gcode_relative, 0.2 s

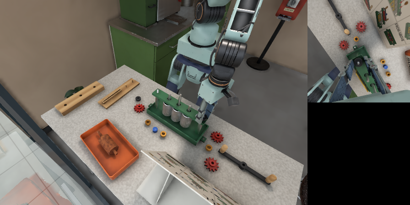R 409 215 152, 1 0 -100, 96 -29 1, 40. Base. Camera 857 280 671, -55 -38 -75, -60 80 2

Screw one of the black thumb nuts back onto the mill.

G91 G1 X0.6 Y-0.1 Z0.0 A0.0 B0.0 C25.1 S39.6
